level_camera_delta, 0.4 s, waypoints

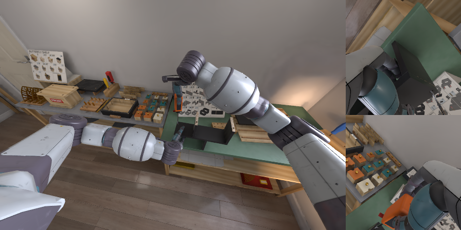R 28 395 528, 1 100 0, -17 1 99, 35, tips 22 28 153, 29 84 154, 6 84 154. L 63 629 469, 43 0 90, 0 -100 0, 50, tips 21 -23 153, 30 -93 155, 5 -93 155. Base. Camera 753, 0 71 71, 100 0 0

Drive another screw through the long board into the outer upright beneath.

R500503500500500500486t503541486i500474490m501486495 L500500500t500500500i500500500m500500500 B500500500
